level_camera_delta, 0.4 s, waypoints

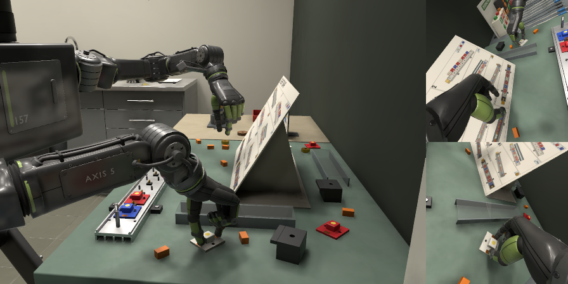R -7 348 579, 0 100 -1, 74 0 67, 15, tips 15 26 124, 15 68 125, 6 44 75, -10 40 66, -21 39 60. L 29 233 946, 0 100 -1, -49 0 87, 15, tips 15 -26 125, 15 -68 125, 7 -43 74, -10 -40 66, -22 -39 60. Base. Camera 368, 0 28 96, 100 0 0

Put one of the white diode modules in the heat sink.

R494498501501500501490t500506500i500494500m500500499r500500499l500500499 L500500500t500500500i500501500m500500500r500500500l500500500
